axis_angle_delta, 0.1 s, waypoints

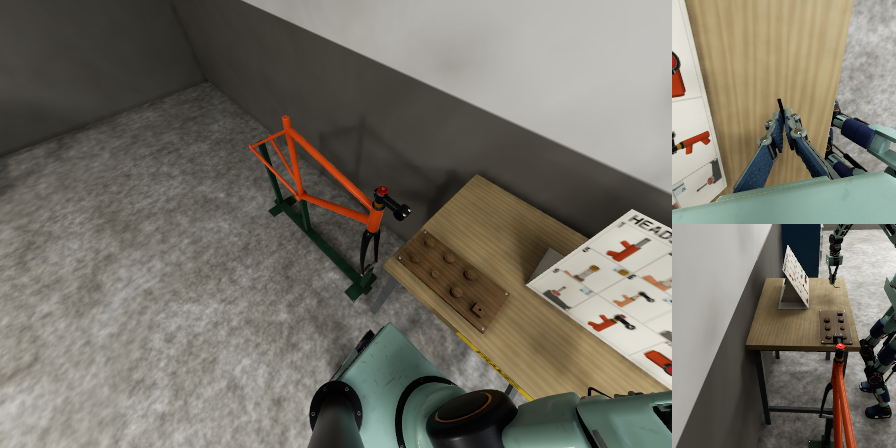R 379 -306 64, 1 0 -100, -96 -27 0, 5. Base. Camera -33 185 684, 36 39 -85, 73 -68 0

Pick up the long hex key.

position: 2.0 8.1 0.9; rotation: 0.07 0.08 -0.99 4.8; gripper: 0.7
base: 0.0 0.0 0.0
